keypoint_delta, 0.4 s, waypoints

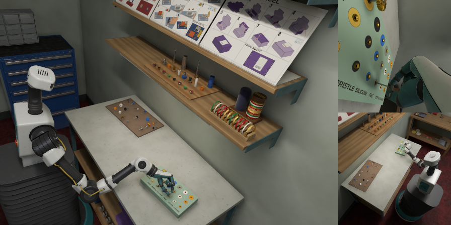R 149 1114 859, 43 63 -65, 86 -6 51, 3, tips 15 34 124, 16 60 126, 6 43 70, -10 41 62, -21 40 56. Base. Camera 1189, 7 57 82, 99 -13 0

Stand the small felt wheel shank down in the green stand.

R497501505504501503496501498t500504499i500495498m500500500r500500500l500500500 B500500500
